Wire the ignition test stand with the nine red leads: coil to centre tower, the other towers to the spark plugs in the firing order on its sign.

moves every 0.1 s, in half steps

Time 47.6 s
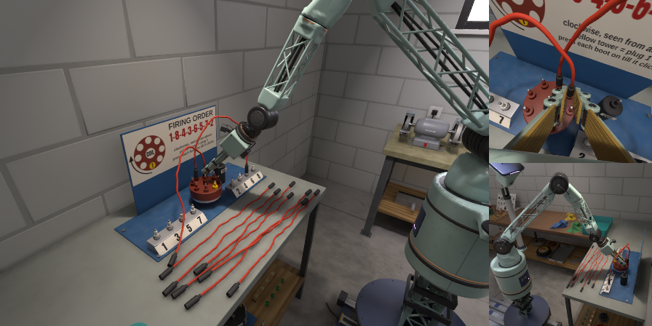C527 R465629485439575524536499593020e575463454

hold
R502500499
R511486495498498501500
R523466492
R540446484496500500500
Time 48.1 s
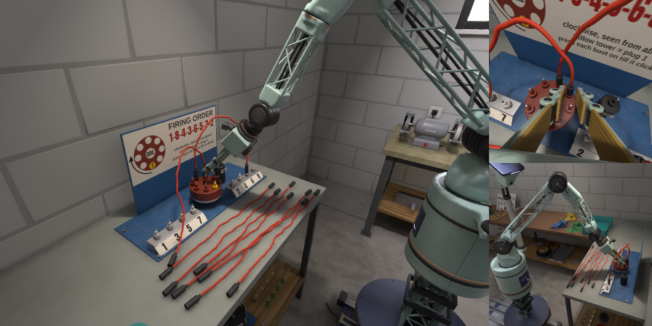C527 R468625485438575524535499594027e578460454

R549440476492504498500
R559440470482512495500
R565448461469520492500
R563462458462526489500
R559476458460528485500
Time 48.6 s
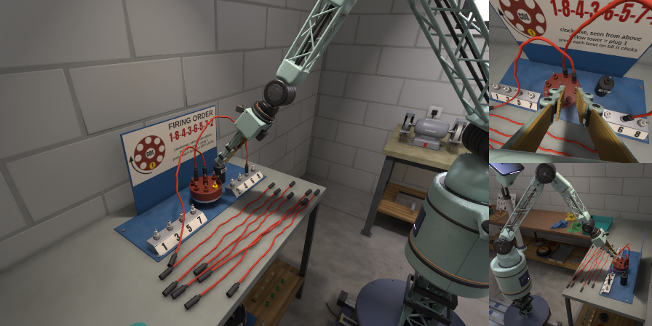C527 R483611476444581516548516586027e594444450

R548490448460528483500
R540500444459528481500
R516510435461528480500
R492520432461528480500
R473528432462528477500
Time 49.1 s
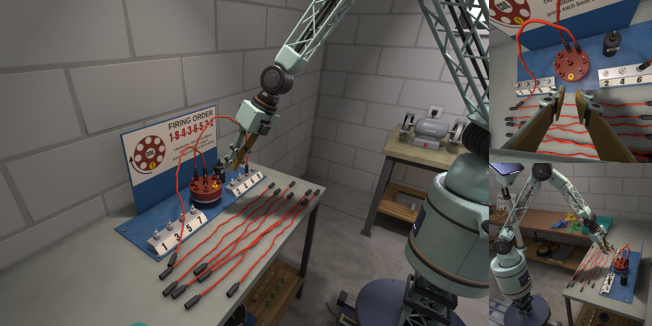C527 R491610462458591501570532563027e597441448

R459530439462528477500
R450530444463528479500
R446532444464528478500
R446532444466528477500
R445536443466530477500
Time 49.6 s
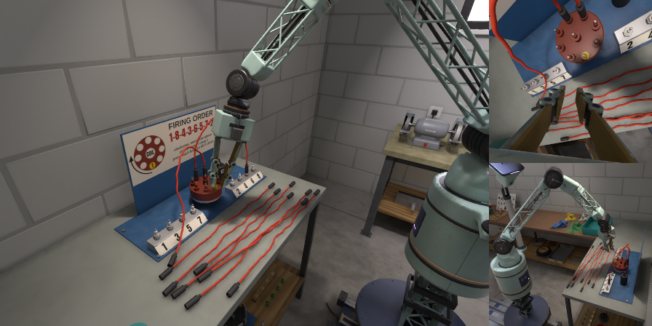C527 R478619444478595479592528527027e580456449

R445536443468530475500
R443536444468528473500
R442538442468528473500
R441540440470528472500
R442542439472526471500
